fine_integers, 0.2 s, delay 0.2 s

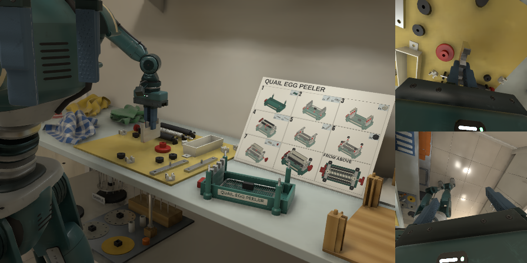R 302 -373 1243, 0 0 -100, 0 -100 0, 110. L 137 527 941, 0 1 -100, -93 37 0, 12. Base. Camera 481 -707 1304, -14 95 -28, 99 16 4
30233,-37291,124316,31398,-1,1,11000,13705,52710,94117,-17669,25919,47,1175,0,0,0

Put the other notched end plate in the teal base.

30316,-37270,124293,31398,-2,-10,11000,21197,46115,96634,-17919,25744,96,0,21,5,-3
